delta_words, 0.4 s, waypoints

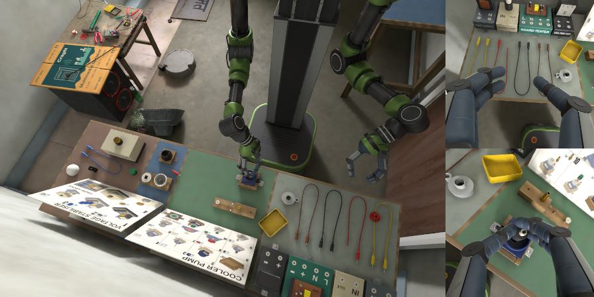R -2 1003 316, 0 72 -69, -90 -31 -32, 5, tips 0 -12 145, 12 2 144, -12 16 146. L 377 883 255, -23 70 -67, -95 0 33, 40, tips 0 29 145, 12 -28 146, -12 -28 146. Base. Camera 1912, -11 91 40, 99 12 0

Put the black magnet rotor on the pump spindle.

R left 1 down 14 away 1 tipaway 0 close 4t500506498i500500500m500491498 L right 0 open 1t500500500i500500500m500500500 B500500500
